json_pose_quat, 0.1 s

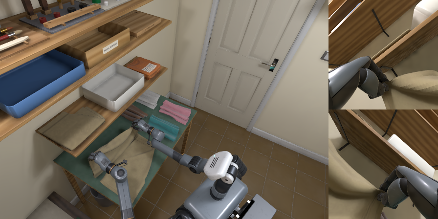R 826 -103 152, 81 26 -53, 50 17 85, 0, tips 17 31 123, 23 46 123, 6 48 125, -13 48 121. L 717 269 251, 83 26 -50, -47 -16 -87, 0, tips 15 -32 123, 23 -47 124, 6 -47 125, -13 -48 121. Base. Camera -28 474 1365, 48 -51 -71, -68 -73 7
{"right": {"position": [0.826, -0.103, 0.152], "rotation": [0.287, 0.511, 0.709, 0.393], "gripper": 0.000, "thumb": [0.017, 0.031, 0.123], "index": [0.023, 0.046, 0.123], "middle": [0.006, 0.048, 0.125], "ring": [-0.013, 0.048, 0.121]}, "left": {"position": [0.717, 0.269, 0.251], "rotation": [0.402, -0.701, 0.506, -0.301], "gripper": 0.000, "thumb": [0.015, -0.032, 0.123], "index": [0.023, -0.047, 0.124], "middle": [0.006, -0.047, 0.125], "ring": [-0.013, -0.048, 0.121]}, "base": [0.000, 0.000, 0.000]}

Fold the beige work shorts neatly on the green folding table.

{"right": {"position": [0.822, -0.104, 0.150], "rotation": [0.304, 0.506, 0.695, 0.410], "thumb": [0.021, 0.062, 0.110], "index": [0.022, 0.029, 0.115], "middle": [0.006, 0.038, 0.119]}, "left": {"position": [0.711, 0.268, 0.247], "rotation": [0.426, -0.687, 0.496, -0.317], "thumb": [0.021, -0.063, 0.109], "index": [0.022, -0.029, 0.115], "middle": [0.006, -0.038, 0.119], "ring": [-0.013, -0.048, 0.120]}}
